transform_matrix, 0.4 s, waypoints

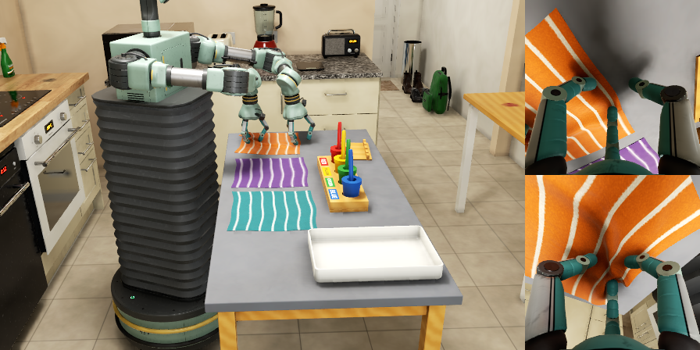R 334 162 13, 0 0 -100, -93 -38 0, 43, tips 0 -33 145, 24 14 143, -24 14 143. L 519 209 19, 16 7 -99, 91 37 17, 54, tips 0 35 146, 30 -18 146, -30 -18 147. Base. Camera 1113 -1667 739, -34 85 -41, 93 36 -3
right matrix: 0.378 -0.926 0.000 0.334 -0.926 -0.378 0.004 0.162 -0.003 -0.002 -1.000 0.013; gripper: 0.043; thumb: 0.000 -0.033 0.145; index: 0.024 0.014 0.143; middle: -0.024 0.014 0.143
left matrix: -0.380 0.911 0.158 0.519 0.925 0.374 0.067 0.209 0.002 0.172 -0.985 0.019; gripper: 0.054; thumb: 0.000 0.035 0.146; index: 0.030 -0.018 0.146; middle: -0.030 -0.018 0.147
base: 0.000 0.000 0.000

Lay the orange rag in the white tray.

right matrix: 0.378 -0.926 0.001 0.333 -0.926 -0.378 0.003 0.161 -0.002 -0.002 -1.000 0.013; gripper: 0.060; thumb: 0.000 -0.041 0.146; index: 0.035 0.021 0.146; middle: -0.034 0.021 0.146
left matrix: -0.379 0.912 0.158 0.519 0.925 0.373 0.069 0.209 0.004 0.173 -0.985 0.018; gripper: 0.056; index: 0.030 -0.018 0.147; middle: -0.032 -0.020 0.147
